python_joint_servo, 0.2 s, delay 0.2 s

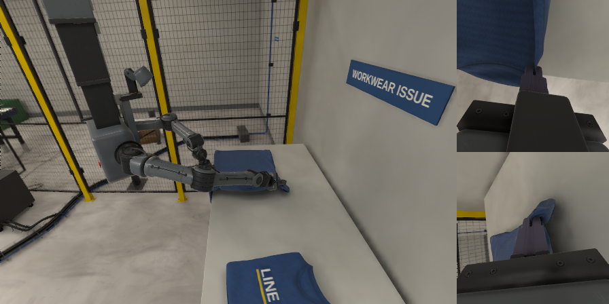R joints 82 56 -107 62 -10 4 -26, 748 -492 899, 82 12 -56, -40 -58 -71, 3. L joints 91 -20 -99 70 -64 -8 147, 429 -263 902, 20 -30 -93, -56 -82 14, 3. Torso joints 364. Base. Camera -57 -1197 1713, 47 73 -49, 83 -56 -5
right.servo_j([1.426, 0.984, -1.869, 1.087, -0.180, 0.066, -0.452])
right.gripper.move(0.003)
left.servo_j([1.595, -0.344, -1.726, 1.230, -1.120, -0.133, 2.563])
left.gripper.move(0.003)
torso.move(0.364)
base.move(0.000, 0.000, 0.000)

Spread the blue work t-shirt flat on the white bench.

right.servo_j([1.377, 1.013, -1.879, 1.069, -0.120, 0.097, -0.460])
right.gripper.move(0.000)
left.servo_j([1.471, -0.412, -1.661, 1.133, -1.163, -0.262, 2.488])
left.gripper.move(0.000)
torso.move(0.362)
